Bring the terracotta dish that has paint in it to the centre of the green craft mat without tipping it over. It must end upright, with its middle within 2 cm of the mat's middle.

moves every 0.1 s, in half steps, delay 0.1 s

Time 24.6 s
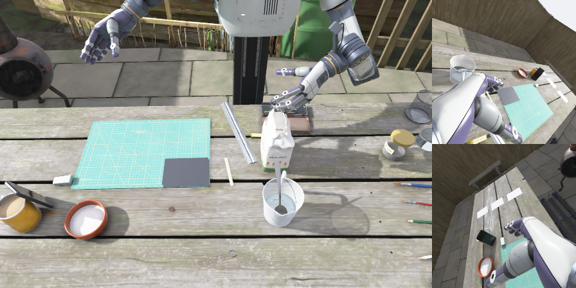C551 R418620427481544412411530534096t515488623i521606624m504606625r487607622l472604602e422551521 L540644417413540527524487596096t515512623i521394624m504394625r487393622l472396602e629677475

hold
B500500504
B500500515
B500500529
B500500544
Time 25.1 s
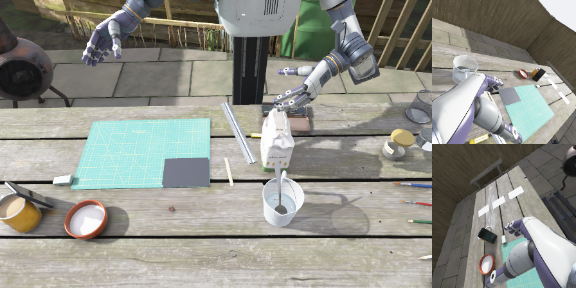C551 R421620423484544411410530531096t515488623i521606624m504606625r487607622l472604602e422551519 L543644417412541524521487597096t515512623i521394624m504394625r487393622l472396602e630677477

B500500556
B500500565
B500500571
B500500574
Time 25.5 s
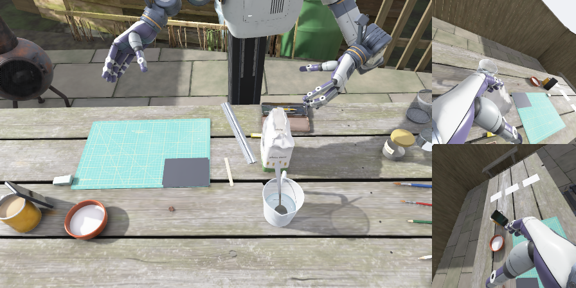C551 R446620403501544410405530513096t515488623i521606624m504606625r487607622l472604602e428551496 L567644421409541506501487599096t515512623i521394624m504394625r487393622l472396602e640677498

B500500573
B500500569
B500500561
B500500552
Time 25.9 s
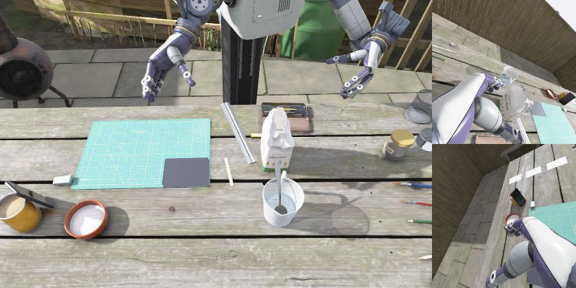C551 R475620387520544412405530493096t515488623i521606624m504606625r487607622l472604602e438551475 L590644430409540487481487597096t515512623i521394624m504394625r487393622l472396602e646677521

B500500540
B500500527
B500500512
hold
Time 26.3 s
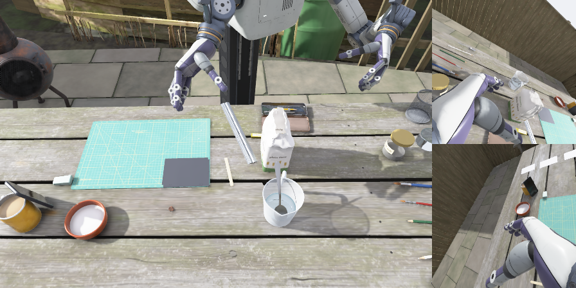C551 R489620383527544414406530485096t515488623i521606624m504606625r487607622l472604602e444551466 L599644435411540479472487595096t515512623i521394624m504394625r487393622l472396602e647677530

hold
hold
hold
hold
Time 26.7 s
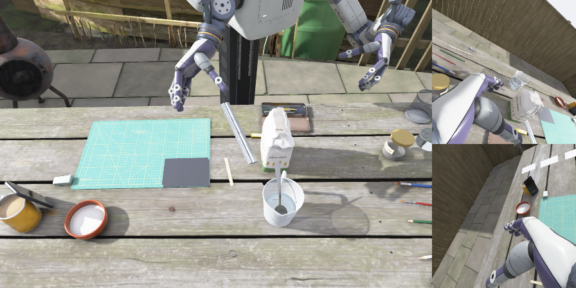C551 R488620383527544414406530485096t515488623i521606624m504606625r487607622l472604602e444551467 L599644435411540480472487595096t515512623i521394624m504394625r487393622l472396602e647677530

R478494489499506497500t500510501i500490501m500489500r500489500l500492504e470526499
R452490479496514494500t500512501i500488501m500488500r500488500l500491505e440556500
R426490470496520490500t500513501i500487501m500488500r500489500e432564509
R409492468496524488500t500512500i500489500m500488500r500488500l501493503
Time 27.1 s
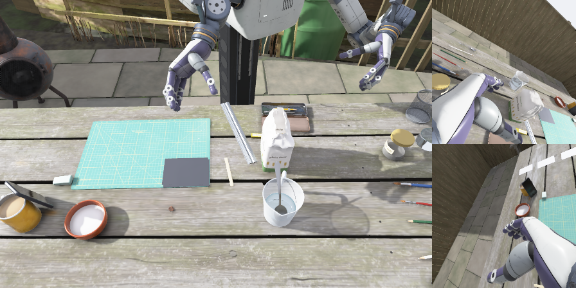C551 R480619379522541412406533492079t515500624i521593626m504595625r488595622l472596607e435559467 L599644435411540480472487595096t515512623i521394624m504394625r487393622l472396602e647678530

R401494467496526488500t500512500i500489500m500488500r500488500l501491503
R402500471498526488500t500512500i500490500m500488500r500488500l501490502
R399510477501524487500t500511500i500489500m500488500r500488500l500487501
R396516480501524487500t500510500i500488500m500488500r500488500l500489500
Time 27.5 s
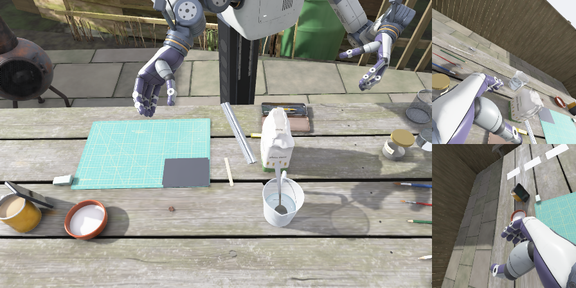C551 R459619373510539408410542508051t515514625i521580626m504580625r488580622l473583610e429564472 L599644435411540480472487595096t515512623i521394624m504394625r487393622l472396602e647677530

R397524483501524487500t500509500i500488500m500488500r500488500l500490500e488510514
R400532486503522488500t500509500i500494500m500495500r500495500l500491500e490510509
R404542487505522487500t500503500i500495500m500495500r500495500l500496500e490512503
R407550491507522488500t500503500r500498500l500496500
